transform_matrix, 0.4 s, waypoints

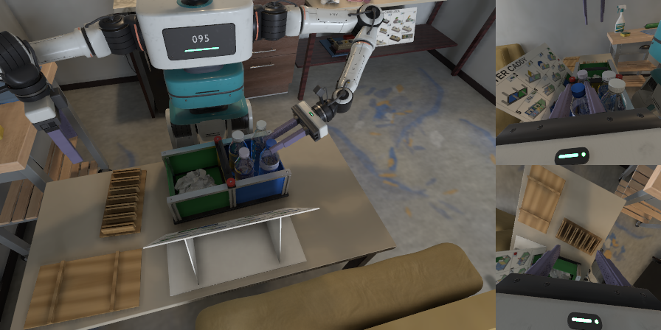R 367 -371 1082, 0 0 -100, -95 -30 0, 90. L 380 165 990, 23 -91 -35, -97 -24 0, 32. Base. Camera 928 -20 1616, -61 13 -79, 19 98 1
right matrix: 0.303 -0.953 -0.002 0.367 -0.953 -0.303 -0.002 -0.371 0.001 0.003 -1.000 1.082; gripper: 0.090
left matrix: 0.084 -0.970 0.227 0.380 -0.337 -0.242 -0.910 0.165 0.938 0.000 -0.347 0.990; gripper: 0.032
base: 0.000 0.000 0.000

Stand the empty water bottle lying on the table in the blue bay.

left matrix: 0.080 -0.972 0.220 0.380 -0.330 -0.234 -0.914 0.165 0.940 0.001 -0.340 0.984; gripper: 0.028
